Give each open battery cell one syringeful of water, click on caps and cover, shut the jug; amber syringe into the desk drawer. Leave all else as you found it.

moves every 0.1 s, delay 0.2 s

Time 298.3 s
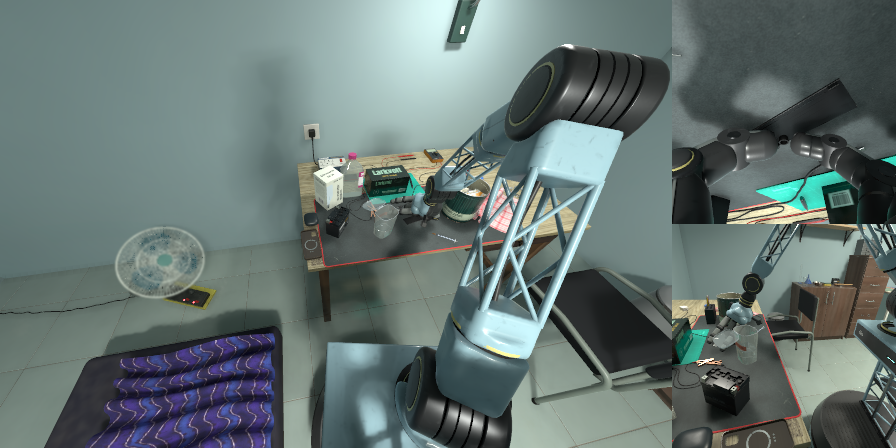C548 R593684427505592539406491533010t500482657i530625657m500516660r470624657e580528330 E502548

hold
hold
Rt500499501
hold
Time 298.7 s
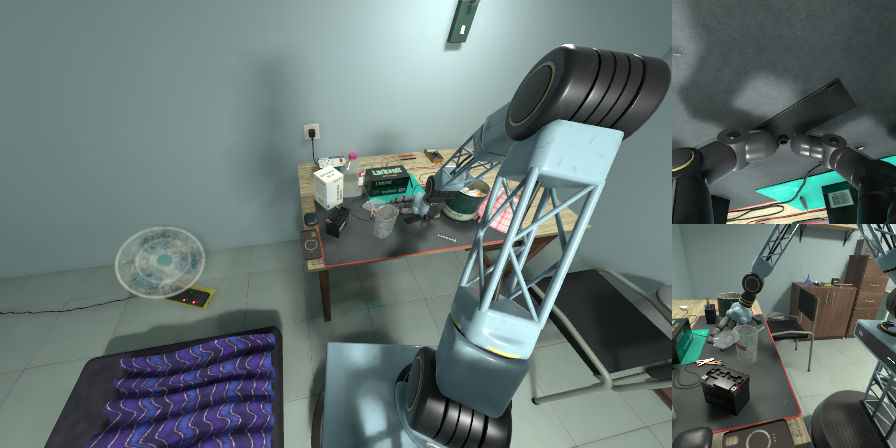C548 R593683427505592539406491533011t500482657i530625657m500516660r470624657e580528329 E502548

R499500499
R499500498
Rt500500501
Rt500500501
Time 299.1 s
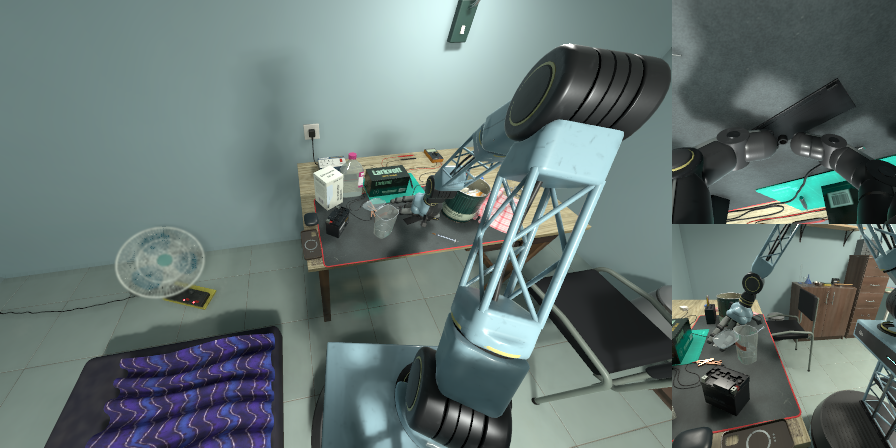C548 R593683426505592539406491533011t500481658i530625657m500516660r470624657e580528329 E502548

hold
hold
Rt500504500m500496500
Rt500505500m500495500
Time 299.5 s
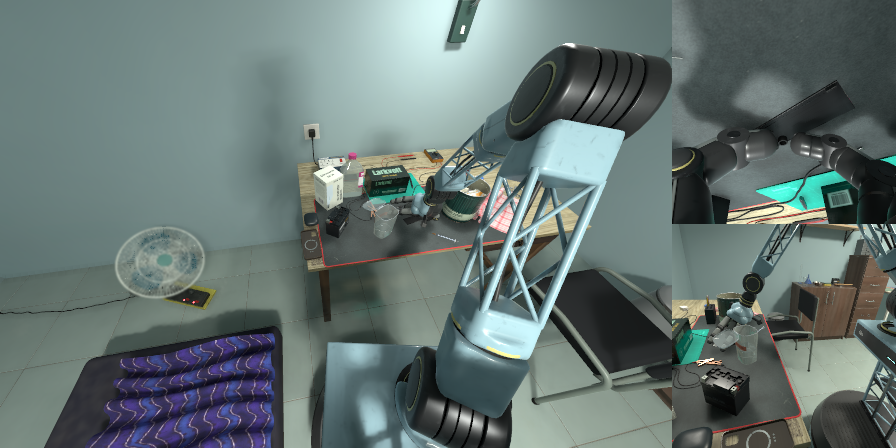C548 R593683426505592539406491533011t500482658i530625657m500516660r470624657e580528329 E502548

Rt500505500m500495500
Rt500505500m500495500
Rm500495500
Rt500500499m500498499
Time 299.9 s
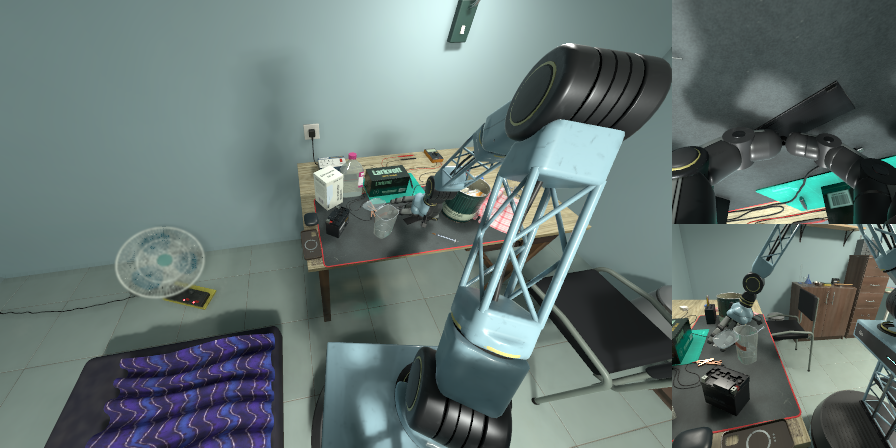C548 R593683426505592539406491533001t500487659i530625657m500511661r470624657e580528329 E502548

Rt500501497i500496504m500496497r500496504
Ri500493506r500493506
R500499500t500503498i500493506m500496498r500493506
R500498500i500494505r500493505
